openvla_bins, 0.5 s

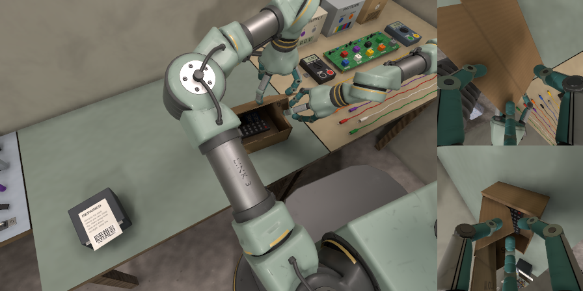R 231 -110 810, -55 13 82, -11 97 -23, 30, tips 0 -23 147, 20 11 147, -20 12 147. L 144 -159 715, -2 49 87, -39 -81 44, 85, tips 0 51 146, 44 -25 147, -44 -25 147. Base. Camera 763, 1 -52 -85

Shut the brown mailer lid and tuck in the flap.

144 130 125 128 128 128 79 128 125 128 130 130 128 126 129 128 128 128 128 128 128 128 154 128 128 128 128 128 128 128 128 128 128 128 128
